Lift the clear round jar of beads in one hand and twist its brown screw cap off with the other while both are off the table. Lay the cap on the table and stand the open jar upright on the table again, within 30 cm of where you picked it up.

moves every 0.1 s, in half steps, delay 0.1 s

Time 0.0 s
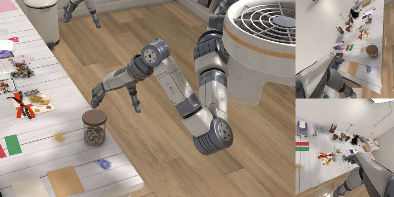C534 R452673624500600500405500530096t515488623i521606624m504606625r487607622l472604602e521645664 L488688522499600500596501471096t515512623i521394624m504394625r487393622l472396602e551686487

hold
R504504501500504500500 L495504505504498501500
R511508504500512500500 L489512513513496501500
R520516506500522500500 L483520523521492501500
R528520504500528500500 L474528531527490500500
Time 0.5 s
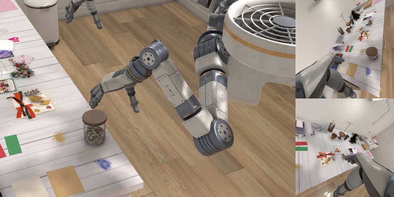C534 R455675624500600500408500539096t515488623i521606624m504606625r487607622l472604602e522645664 L486690525499600509597504474096t515512623i521394624m504394625r487393622l472396602e553688488

R530522505500532500500 L471532533529488501500
R530526505500534498500e501492498 L471534533533488502500
R532528505500534498500e503482497 L473534533533488502500
R530526505502534500500e503480493 L477534532533488502500
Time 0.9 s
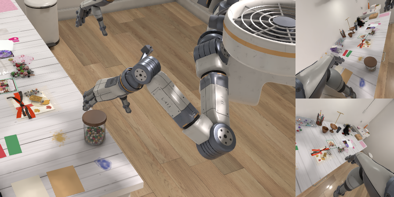C534 R461680625500600500421500561096t515488623i521606624m504606625r487607622l472604602e522644665 L479697533496595532598509484096t515512623i521394624m504394625r487393622l472396602e555693490

R528526506500534498500e500484490 L478534530533486502500
R528528506500536498500e500486490 L482536527533486501500
R528528506500536500500e499488488 L485534524533488502500
R526530504500534500500e499488486 L488534521531488503500
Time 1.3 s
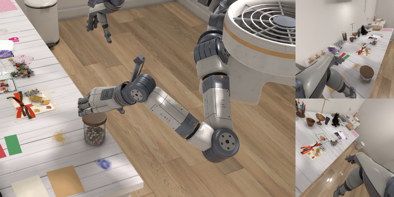C534 R468686626499600500440500580096t515488623i521606624m504606625r487607622l472604602e522641663 L475705540491583554599513497096t515512623i521394624m504394625r487393622l472396602e560701496

R526530504500534498500e498488484 L494536518531488501500
R526530504500534498500e496490484 L497534515533488501500
R524530505500534500500e496492484 L501536512533486502500
R524530505502534500500e496494482 L506536507531486503500
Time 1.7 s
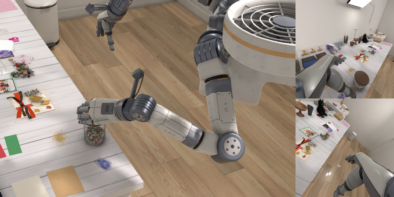C534 R473693627500600500462500593096t515488623i521606624m504606625r487607622l472604602e522638659 L474712544484568572599514510096t515512623i521394624m504394625r487393622l472396602e568710505

R524532505501534498500e498494484 L508538506533488501500
R524532505500534498500e498492482 L508540508533488501500
R522534505500536500500e496496482 L506544509533488501500
R522534505500536500500e496498482 L506548509533488501500
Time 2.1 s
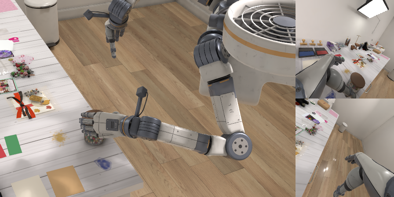C534 R478700628500600500488500599096t515488623i521606624m504606625r487607622l472604602e521637656 L475720546476548585597510522096t515512623i521394624m504394625r487393622l472396602e576716517

R521534503500534500500e494506485 L503550512533488502500e522520552
R521534503500534500500e492516492 L501554514531488503500e516514543
R519534504500534500500 L497556515531488501500e508510535
R519532504500532500500 L496560517531488501500e501510531
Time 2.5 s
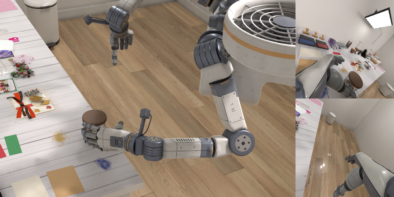C534 R483708629500600500514500599096t515488623i521606624m504606625r487607622l472604602e519640653 L475732549467525591594505533096t515512623i521394624m504394625r487393622l472396602e579720527

R517528502500526498500 L495552515525490500500e497510523
R513520503500520498500 L497540513518494500500e495508515
R507512503500512500500 L498524509510496500500e496504507
hold
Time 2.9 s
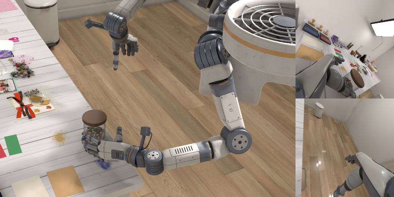C534 R485712630500600500530500596096t515488623i521606624m504606625r487607622l472604602e518643653 L474740552462511592592500538096t515512623i521394624m504394625r487393622l472396602e578721531

L500500500500500500500
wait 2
L500500500
L497502505
L490512521e492502494
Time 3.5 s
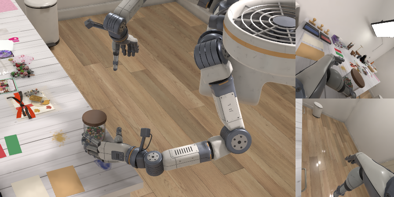C534 R485712630500600500530500596096t515488623i521606624m504606625r487607622l472604602e518643653 L474741552462511592592500538096t515512623i521394624m504394625r487393622l472396602e578721531

L481522541e483502490
L473532560e474508496
L467536571e466516514
L467532578e464520531
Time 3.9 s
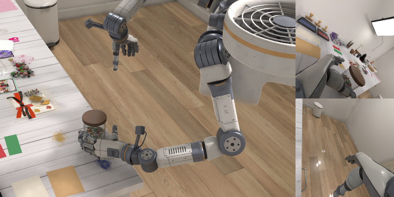C534 R485712630500600500530500596096t515488623i521606624m504606625r487607622l472604602e518643653 L468747564462511592592500538096t515512623i521394624m504394625r487393622l472396602e572724531

L470524575e468518540
L475518561e474514537
L483512541e482508527
L491506523e491504512
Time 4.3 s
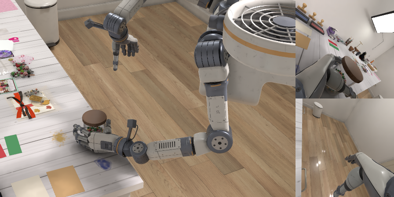C534 R485712630500600500530500596096t515488623i521606624m504606625r487607622l472604602e518643653 L463751578462511592592500538096t515512623i521394624m504394625r487393622l472396602e566727539

Le499500502
hold
Li500505501m500505500r500505500l500503502
hold
Li500507501m500505500r500505500l500503502
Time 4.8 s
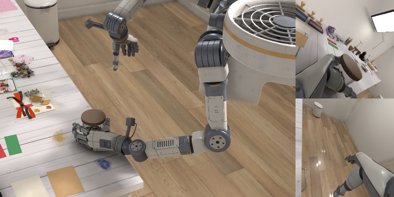C534 R485712630500600500530500596096t515488623i521606624m504606625r487607622l472604602e518643653 L463752579462512592592500538096t515512623i521398625m504396625r488396622l472397603e566727540

Li500506500m500505500r500505500l500504502
Li500505500m500505500r500505500
Li500504500m500505500r500505500l500503501
Li500505500m500505500r500505500
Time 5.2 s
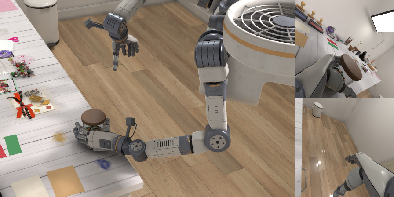C534 R485712630500600500530500596096t515488623i521606624m504606625r487607622l472604602e518643653 L463752579462512592592500538094t515512623i521405625m504403625r488402622l472402605e566727540

Lm500505500r500505500
Li500504500m500505500r500505500l501509504
Li500505500m500505500r500505500l501515504
Lm500505500r500505500l501513503
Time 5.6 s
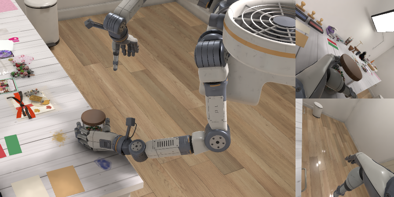C534 R485712630500600500530500596096t515488623i521606624m504606625r487607622l472604602e518643653 L463752579462512592592500538088t515512623i521410625m504409625r488409622l472407608e566727540

Li500505500m500505500r500505500l500501500
Li500505500m500505500r500505500
Li500505500m500505500r500505500
Li500505500m500505500r500505500
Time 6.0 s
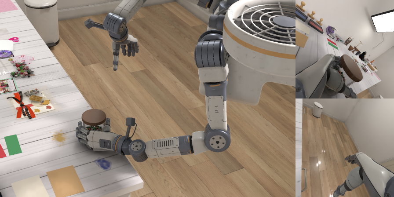C534 R485712630500600500530500596096t515488623i521606624m504606625r487607622l472604602e518643653 L463751579462512592592500538082t515513623i521417625m504415625r488415622l472411609e566727540

Li500505500m500505500r500505500
Li500505500m500505500r500505500
Li500499500m500505500r500499500
Lm500505500r500499500
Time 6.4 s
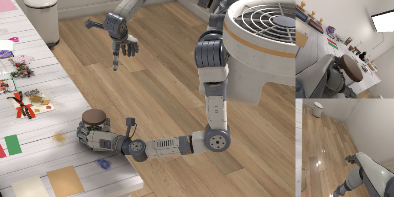C534 R485712630500600500530500596096t515488623i521606624m504606625r487607622l472604602e518643653 L463752579462512592592500538077t515513623i521421626m504421625r488419622l472411609e566727540

Li500498500m500505500
Lt500486504i500505500m500502500r500501500l500502501
Lt500471505i500513498m500505498r500503500l500503501
Lt501457503i500520496m500509497r500505499
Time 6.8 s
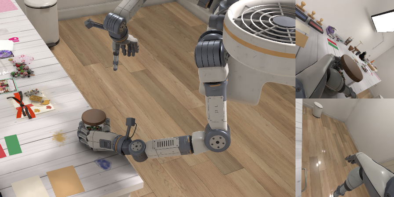C534 R485712630500600500530500596096t515488623i521606624m504606625r487607622l472604602e518643653 L463751579462512592592500538072t516508624i521420625m504422626r488418622l472411609e566727540

Lt500457501i500522496m500513496r500506499
Lr500507499l501503501
Lt498465500l501504501
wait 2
R500500500500510500500 L501488504t496466499
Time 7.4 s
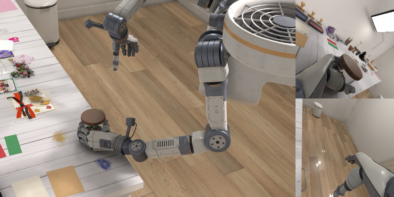C534 R485712630500600500530500596096t515488623i521606624m504606625r487607622l472604602e518643653 L463751579462512592592500538063t517500626i521421625m504423626r487418622l473412609e566727540

R500500498500522500500 L504472507
R500500498500534500500 L506456515
R500500500502544500500 L510448524502498500500
R500500500500554500500 L515448538e508490463
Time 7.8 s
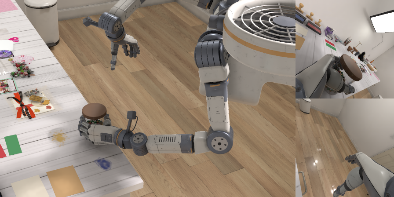C534 R485712629500600500552500585096t515488623i521606624m504606625r487607622l472604602e517646652 L464743582461511591592500539062t516499625i521422625m504423626r487418622l472412609e569725535

R500500500500566500500e494534499 L520458549e499490459
R500498500500580502500 L522470559
R500500500500590500500 L523484564
R500500500500590500500 L524492566500498502500t496468500r501507499
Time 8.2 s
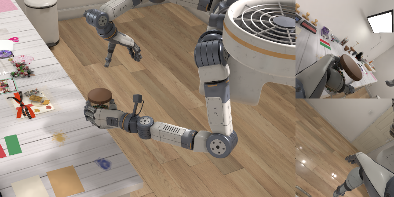C534 R485712629500600500591500542096t515488623i521606624m504606625r487607622l472604602e516652652 L468736594461511591592500539062t516499625i521422625m504423626r487418621l472412609e568724529

R500500500500592500500 L526496568e509508539
R500500500500592502500 L524498568e508508541
R500500500502594500500 L524500568500500500500e505508540
R500500500500596500500e523496562 L525500570e499506533
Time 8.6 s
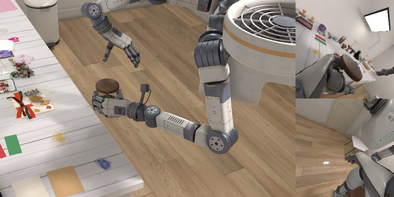C534 R485712629500600501596500473096t515488623i521606624m504606625r487607622l472604602e518655660 L473736609460511591591500540063t515500625i521422625m504423626r488418621l472412609e570726538

R500500500500594500500 L527500570500498498500e488506521
R502500501500592500500 L526500566e479506515
R502500500500592500500 L526500566e475506516
R502500500500582500500e547496569 L522500561e473506518
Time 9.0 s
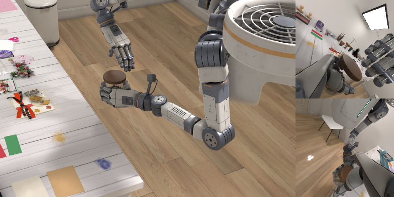C534 R485713629500600501556501417096t515488623i521606624m504606625r487607622l472604602e526653676 L479736624459511590591500542063t515500625i521422625m504423626r488418621l472412609e566727543

R502498500500570500500 L520500553500500500500e478506520
R500500500500550500500 L515500538e483504516
R500500500498536500500 L510500526500500500500e486502511
R500500500498520500500 L505500513
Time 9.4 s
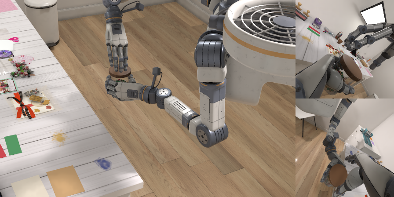C534 R485712629500600500517500401096t515488623i521606624m504606625r487607622l472604602e534651685 L482736634458511590591500542063t515500625i521422625m504423626r488418621l472412609e562728546

L501500504
R500500500
Lt498468500r500507500
R500502502
R499512502
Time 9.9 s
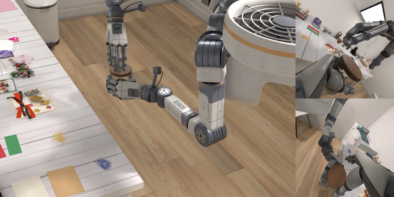C534 R485712630500600500515500401096t515488623i521606624m504606625r487607622l472604602e534651685 L482736634458511590591500542063t515500625i521422625m504423626r487418622l472412609e562728546

R495522505
R493532506
R495538505t500505501i500495501m500495500r500495500l500497502
R499532502t500509502m500497500
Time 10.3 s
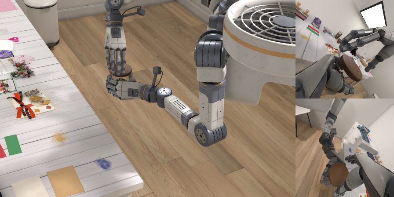C534 R484719631500600500515500401096t515489623i521604625m504605625r488606622l472604603e533655685 L482736634458511590591500542063t515500625i521422625m504423626r487418622l472412609e562728546

R500524500t500503501i500497501m500496500
R500512500
hold
hold
